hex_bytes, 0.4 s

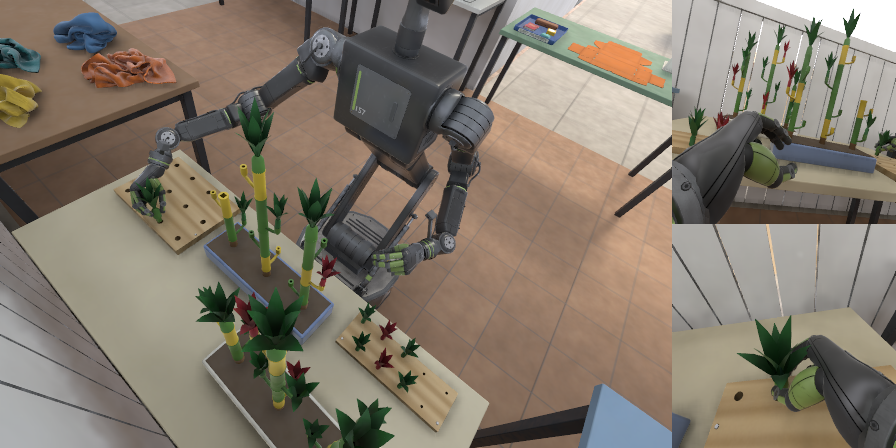R -445 823 629, 34 72 -60, -87 -1 -50, 17, tips 15 27 124, 24 57 125, 6 61 125, -10 40 59, -21 40 53. L 225 798 507, -94 35 4, 25 56 79, 28, tips 14 -25 125, 24 -68 125, 6 -69 125, -10 -41 66, -21 -40 59. Base. Camera 872, 10 79 61, 99 -13 0

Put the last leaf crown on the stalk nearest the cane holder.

94079974D7FF7FD814FAA8008008008008008008008008008028107DF7FD8077F4800800800800800800B45800800800800800800800800800800800800800800800800800800
